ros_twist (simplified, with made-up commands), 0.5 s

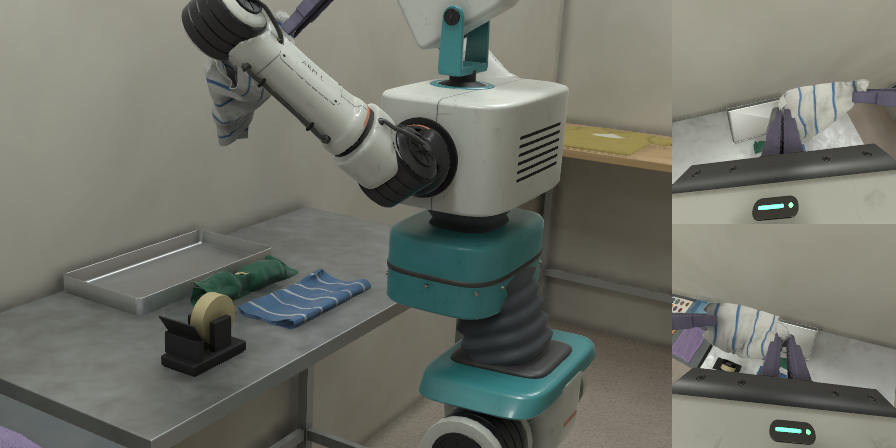R 470 -99 1299, 57 38 -73, 23 -93 -30, 11. L 471 88 1298, 57 -37 -73, -23 -93 29, 3. Base. Camera -567 1367 1446, 51 -81 -28, -84 -54 3

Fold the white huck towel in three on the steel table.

right_twist: {linear: {x: 0.001, y: 0.001, z: 0.000}, angular: {x: 0.00, y: 0.00, z: 0.00}}
right_gripper: {position: 0.006}
left_twist: {linear: {x: -0.001, y: 0.001, z: 0.000}, angular: {x: 0.00, y: 0.00, z: 0.00}}
left_gripper: {position: 0.000}
cmd_vel: {linear: {x: -0.013, y: 0.000}, angular: {z: 0.260}}
